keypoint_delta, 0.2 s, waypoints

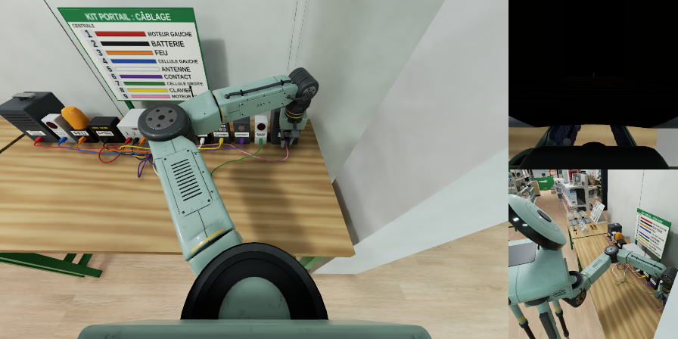R 131 453 527, 0 98 21, 100 0 -1, 19. Base. Head 0 50. Camera 505, 0 77 64, 100 0 0

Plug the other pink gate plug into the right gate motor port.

R500473497500500496500500496 B500500500
